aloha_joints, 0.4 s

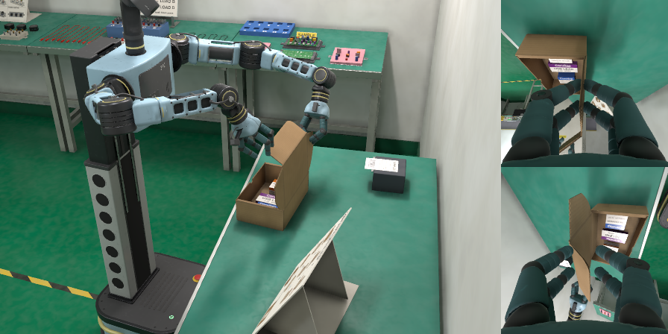R joints 115 49 -109 107 95 -57 -122, 546 -130 295, 40 31 -86, -91 7 -40, 30, tips 18 -23 131, 19 23 131, -19 23 131, -19 -23 131. L joints 82 31 -84 49 120 -76 -168, 616 152 191, 0 -60 -80, 100 0 0, 0, tips 19 4 129, 19 -8 129, -19 -9 130, -19 3 127. Torso joints 755. Base. Camera 1112 -1570 1193, -33 78 -53, 93 37 -2
[1.424, 0.540, -1.468, 0.856, 2.091, -1.335, -2.927, 0.00, 0.019, 0.004, 0.129, 0.019, -0.008, 0.129, -0.019, -0.009, 0.130, -0.019, 0.003, 0.127, 2.012, 0.861, -1.904, 1.864, 1.664, -0.996, -2.135, 0.27, 0.018, -0.023, 0.131, 0.019, 0.023, 0.131, -0.019, 0.023, 0.131, -0.019, -0.023, 0.131, 0.755, 0.000, 0.000, 0.000]

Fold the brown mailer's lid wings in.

[1.424, 0.542, -1.468, 0.862, 2.090, -1.330, -2.925, 0.00, 0.019, -0.020, 0.112, 0.019, 0.029, 0.099, -0.019, 0.026, 0.104, -0.019, -0.027, 0.102, 1.663, 0.681, -1.723, 0.984, 2.292, -1.343, -2.933, 0.27, 0.018, -0.023, 0.131, 0.019, 0.024, 0.130, -0.019, 0.024, 0.131, -0.019, -0.024, 0.131, 0.755, 0.000, 0.000, 0.000]
